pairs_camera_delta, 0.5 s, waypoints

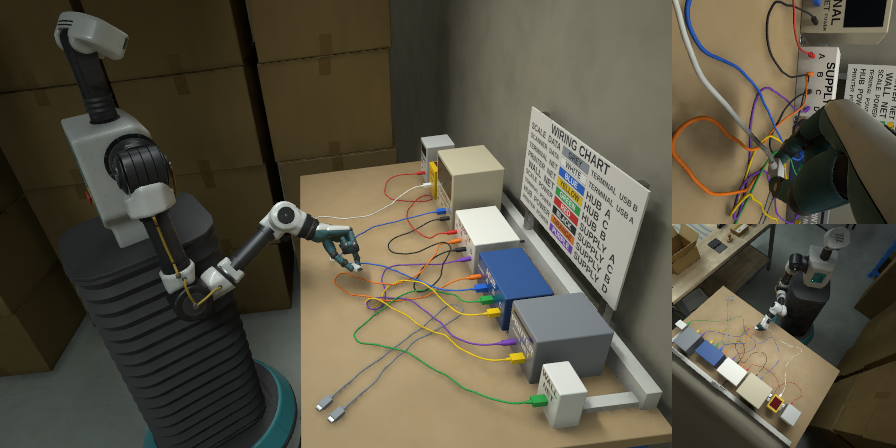R 45 106 1212, 53 84 -12, 76 -41 50, 3, tips 12 35 124, 17 60 126, 6 45 62, -10 43 56, -22 42 51. Base. Camera 1658, -10 -84 -53

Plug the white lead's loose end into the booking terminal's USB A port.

position x=+110 y=-52 z=+45 rotation rx=-2.5 ry=-21.8 rz=-13.6 grip=-3 thumb thumb_x=+8 thumb_y=+30 thumb_z=-13 index index_x=+5 index_y=-29 index_z=-13 middle middle_x=+0 middle_y=+0 middle_z=+1 ring ring_x=+0 ring_y=+0 ring_z=+0 little little_x=+1 little_y=-1 little_z=+1 | base forward=+0 left=+0 turn_left=+0.0
